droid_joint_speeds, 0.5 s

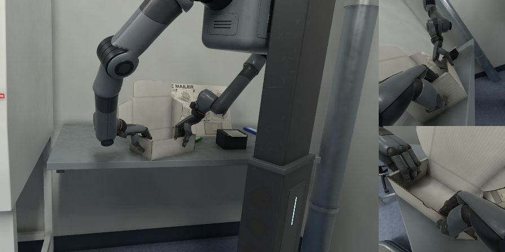R joints 38 56 -100 101 -1 -33 113, 398 -132 846, -23 24 -94, 97 5 -22, 0, tips 17 40 122, 24 54 122, 6 54 122, -13 52 120. L joints 35 30 -86 47 -13 49 44, 458 33 843, -1 -45 -89, 1 89 -45, 9, tips 18 -35 123, 25 -60 124, 6 -61 125, -14 -64 121. Torso joints 872. Base. Camera -470 831 1224, 64 -74 -22, -74 -67 8

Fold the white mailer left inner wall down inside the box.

[0.01, -0.01, 0.00, -0.01, 0.02, 0.01, -0.01, 1.00, 0.000, 0.000, 0.000, 0.000, 0.000, 0.000, 0.000, 0.000, 0.000, 0.000, 0.000, 0.000, 0.00, -0.15, -0.03, -0.27, 0.05, 0.11, -0.06, 1.00, 0.001, -0.005, -0.002, -0.001, 0.005, -0.001, 0.000, 0.002, -0.002, 0.000, 0.000, 0.000, -0.001, 0.000, 0.000, 0.002]
